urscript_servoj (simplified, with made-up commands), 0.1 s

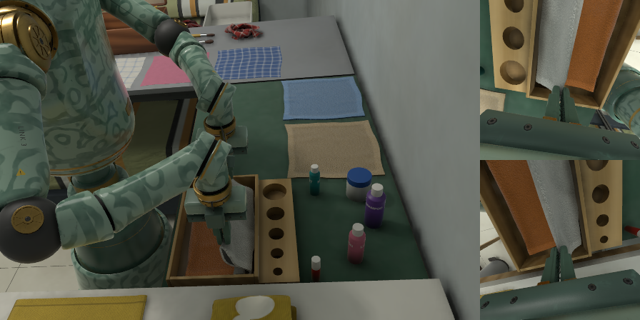R joints 11 62 -27 116 89 -103 -14, 346 -365 872, 1 1 -100, 99 -15 1, 4. L joints 59 -20 -82 58 86 -107 11, 369 -168 871, -1 0 -100, -99 16 1, 4. Torso joints 388. Base. Camera 387 -951 1537, 2 78 -63, 99 -10 -10
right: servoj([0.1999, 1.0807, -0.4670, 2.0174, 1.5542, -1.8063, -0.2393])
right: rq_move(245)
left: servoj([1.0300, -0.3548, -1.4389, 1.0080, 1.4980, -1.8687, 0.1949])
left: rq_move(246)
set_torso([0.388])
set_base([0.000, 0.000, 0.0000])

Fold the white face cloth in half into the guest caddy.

right: servoj([0.1488, 1.0877, -0.4626, 2.0326, 1.5098, -1.7614, -0.2494])
right: rq_move(252)
left: servoj([1.0029, -0.3418, -1.4603, 1.0392, 1.4781, -1.8588, 0.2159])
left: rq_move(252)
set_base([0.000, 0.000, 0.0002])
